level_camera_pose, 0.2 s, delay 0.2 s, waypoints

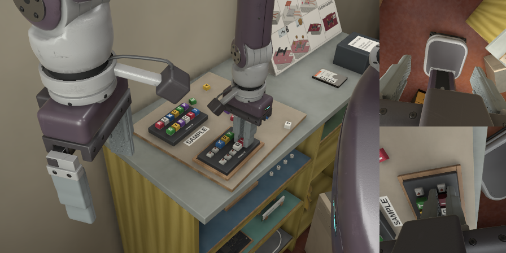R 109 644 712, 0 100 0, 77 0 -64, 14. L -105 357 335, 0 100 0, 30 0 96, 94. Camera 686, -1 65 76, 100 2 0
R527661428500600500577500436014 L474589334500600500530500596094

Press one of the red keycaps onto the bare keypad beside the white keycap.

R527662428501600500577500436000 L473589334500600500530500596094
